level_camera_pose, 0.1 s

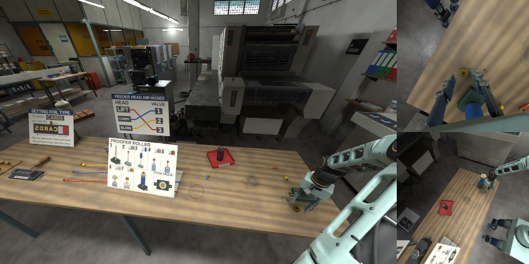R 512 668 345, 0 100 0, -68 0 73, 47. Base. Camera 730, 0 56 83, 100 0 0
R628667336500600500432500573047 B500500500

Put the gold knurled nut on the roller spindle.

R628669336
